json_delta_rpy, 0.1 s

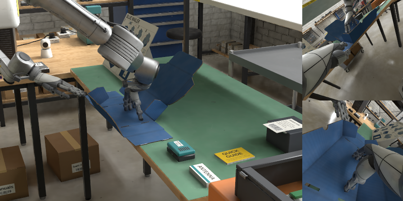R 521 -24 797, 1 2 -100, -4 100 2, 97, tips 9 -8 134, 25 108 136, 7 104 134, -12 109 131. L 283 225 781, 21 -12 -97, -85 47 -24, 38, tips 30 -104 101, 29 -155 105, 5 -162 115, -19 -153 110. Base. Camera -53 -1641 1477, 35 87 -35, 93 -38 -2

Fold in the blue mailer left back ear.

{"right": {"position": {"x": -0.5, "y": -0.1, "z": 0.3}}, "left": {"position": {"x": -0.7, "y": -5.4, "z": -12.5}, "rotation": {"roll": -0.8, "pitch": -1.8, "yaw": 1.9}}}
